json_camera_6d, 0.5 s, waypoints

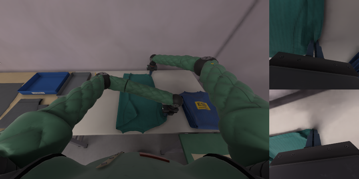R 192 -186 1095, -5 65 76, 100 2 4, 3. L 260 209 748, -5 65 76, 100 2 5, 6. Base. Head 0 49. Camera 724, 0 -65 -76
{"right": {"position": [0.192, -0.186, 1.095], "rotation": [-0.014, -0.757, 0.653, 0.999, 0.019, 0.044], "gripper": 0.003}, "left": {"position": [0.260, 0.209, 0.748], "rotation": [-0.018, -0.759, 0.651, 0.999, 0.018, 0.048], "gripper": 0.006}, "base": [0.000, 0.000, 0.000], "head": [0.000, 0.850]}

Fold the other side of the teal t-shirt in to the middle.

{"right": {"position": [0.168, -0.206, 1.070], "rotation": [-0.020, -0.755, 0.655, 0.996, -0.072, -0.052], "gripper": 0.005}, "left": {"position": [0.216, 0.171, 0.703], "rotation": [-0.019, -0.762, 0.648, 0.999, -0.042, -0.020], "gripper": 0.008}, "base": [0.000, 0.000, 0.000], "head": [0.000, 0.847]}
